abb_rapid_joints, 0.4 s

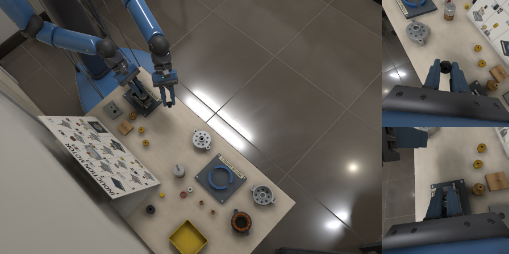R joints -23 -5 96 -23 -52 -146, 535 -97 880, 70 -4 -72, -6 -100 0, 13. L joints -20 24 63 22 -45 149, 667 -62 909, 54 -48 -69, -66 -75 -1, 23. Torso joints 771. Base. Camera 1221 -383 2146, -31 22 -92, 74 67 -9
T_ROB_R: MoveAbsJ [-23.1,-4.8,95.9,-23.1,-52.2,-145.9], vmax, fine, tool0;
T_ROB_R: g_MoveTo 12.6;
T_ROB_L: MoveAbsJ [-20.2,24.0,62.6,21.6,-44.5,148.7], vmax, fine, tool0;
T_ROB_L: g_MoveTo 23.4;
Set_torso [771.3];
Set_base [0.0,0.0,0.0];

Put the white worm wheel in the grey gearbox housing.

T_ROB_R: MoveAbsJ [-23.1,-4.9,95.4,-23.2,-51.2,-145.7], vmax, fine, tool0;
T_ROB_R: g_MoveTo 0.0;
T_ROB_L: g_MoveTo 14.8;
Set_base [-0.2,0.1,0.0];
